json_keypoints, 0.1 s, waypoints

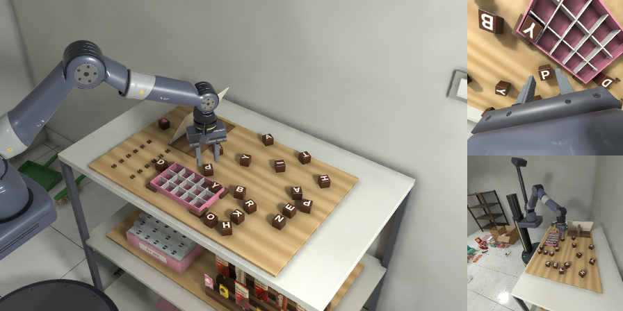R 543 -347 76, -1 -2 -100, -80 60 0, 43. Base. Camera -382 -1138 1085, 62 46 -63, 60 -80 0
{"arm": {"points": [544.1, -345.2, 196.0, 567.9, -366.3, 76.2, 518.0, -328.6, 75.9]}, "base": [0.0, 0.0, 0.000]}

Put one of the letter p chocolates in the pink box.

{"arm": {"points": [547.3, -341.0, 196.0, 572.0, -361.3, 76.2, 524.3, -320.7, 75.9]}, "base": [0.2, -0.1, 0.000]}
